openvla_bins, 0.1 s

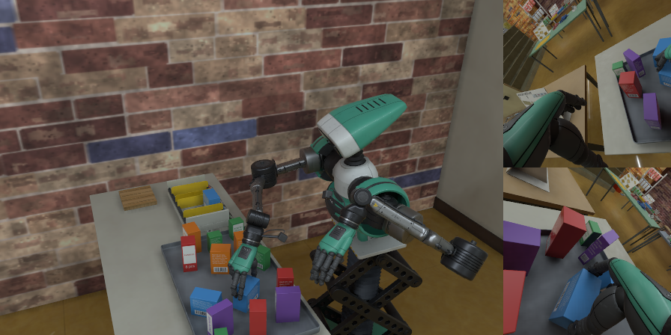R -17 386 1504, 1 89 45, -50 39 -77, 87, tips 15 -3 125, 24 100 126, 6 98 125, -10 41 61, -21 40 56. L 215 283 1297, 2 90 43, 74 -30 60, 96, tips 15 12 123, 21 -106 124, 4 -106 125, -13 -107 122, -28 -104 102. Base. Camera 1914, 0 -90 -44

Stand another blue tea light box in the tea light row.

123 110 134 128 140 134 191 128 128 128 127 129 128 128 128 128 128 128 127 128 128 127 128 128 128 128 128 128 255 128 128 128 128 128 128 128 128 128 128 128 128 128 128 128 128 128 128
